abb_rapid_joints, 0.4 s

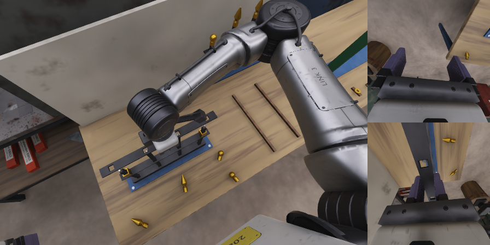R joints 87 26 -92 128 86 -89 13, 350 -45 348, -1 0 -100, -100 2 1, 25. L joints -23 59 18 126 63 -100 23, 304 461 238, 0 0 -100, 0 -100 0, 94. Torso joints 471. Base. Head -30 69. Camera 209 -28 814, 32 -18 -93, -50 -87 0
T_ROB_R: MoveAbsJ [87.1,25.9,-92.2,128.1,86.2,-88.8,13.4], vmax, fine, tool0;
T_ROB_R: g_MoveTo 24.5;
T_ROB_L: MoveAbsJ [-23.3,59.5,17.8,126.3,62.5,-99.7,23.0], vmax, fine, tool0;
T_ROB_L: g_MoveTo 94.0;
Set_torso [471.0];
Set_base [0.0,0.0,0.0];
Set_head [-29.9,68.5];

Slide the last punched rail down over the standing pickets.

T_ROB_R: MoveAbsJ [85.3,25.7,-94.4,128.6,81.3,-87.9,14.9], vmax, fine, tool0;
T_ROB_R: g_MoveTo 0.0;
